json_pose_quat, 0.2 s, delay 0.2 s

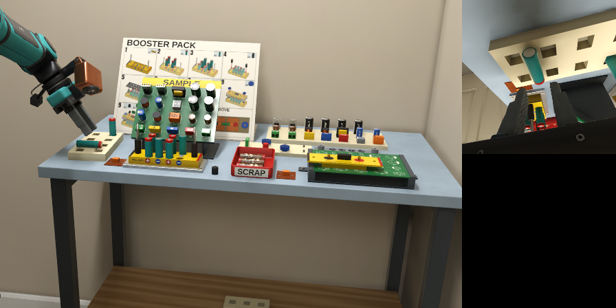R 604 -36 922, 3 -56 -83, 100 5 0, 31. Camera -696 -525 1312, 94 9 -32, 10 -99 3
{"arm": {"position": [0.604, -0.036, 0.922], "rotation": [0.212, 0.660, 0.692, -0.202], "gripper": 0.031}}

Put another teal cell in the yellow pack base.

{"arm": {"position": [0.604, -0.020, 0.924], "rotation": [0.330, 0.613, 0.644, -0.317]}}
